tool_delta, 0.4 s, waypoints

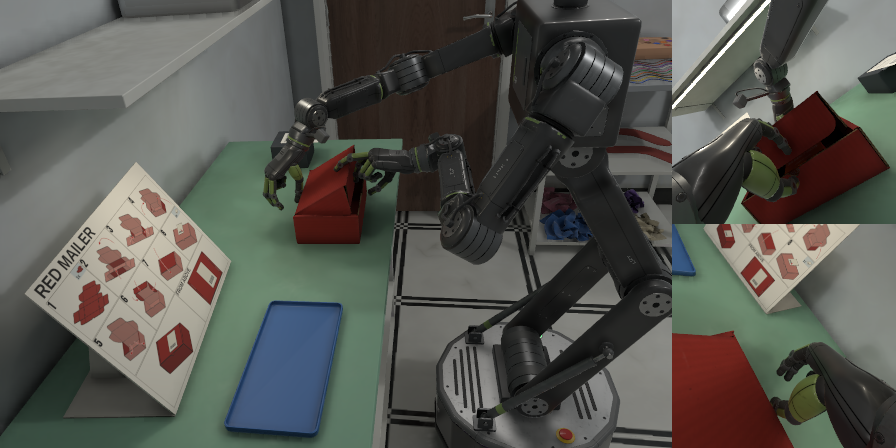R -172 639 1145, 6 100 -6, -91 3 -42, 32, tips 15 24 124, 24 70 125, 7 70 126, -10 40 66, -22 39 59. L 17 601 1137, -63 78 7, 77 63 -10, 59, tips 14 -19 125, 22 -65 124, 8 -122 122, -10 -40 66, -21 -39 60. Base. Camera 1517, -4 53 85, 100 8 0

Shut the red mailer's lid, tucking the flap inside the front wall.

R500500501500500500502t501498500i501500500m500500500r500500500l500500500 L499523515511500500502t500500500i500497501m499500501r500500500l500500500 B500499500
